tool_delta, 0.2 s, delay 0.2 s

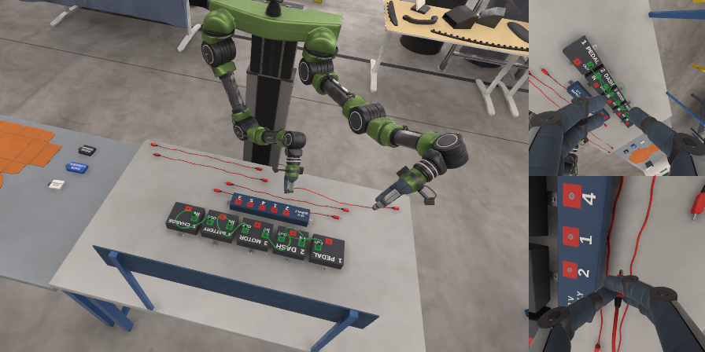R 198 1100 820, -1 99 -12, -4 12 99, 0, tips 0 -8 142, 12 -5 141, -12 13 146. L 407 735 512, -42 90 -5, -66 -35 -67, 26, tips 0 22 146, 12 -21 147, -12 -21 147. Base. Camera 1203, 6 78 63, 100 -8 0

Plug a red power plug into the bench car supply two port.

R518454486512463511500t500527483i500485490m500465479 L500500500500500500499t500500499i500500500m500500500 B500500500
